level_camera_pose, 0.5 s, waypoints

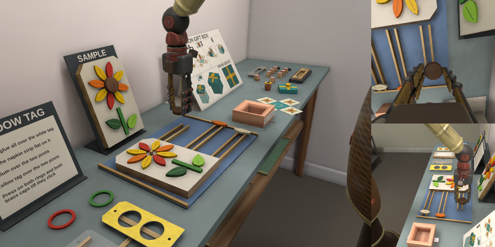R -31 372 913, 0 100 0, -78 0 62, 48. Camera 465, -1 43 90, 100 3 0
R492593478500600500422500562048

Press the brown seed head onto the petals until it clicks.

R477591438501600500431500572040
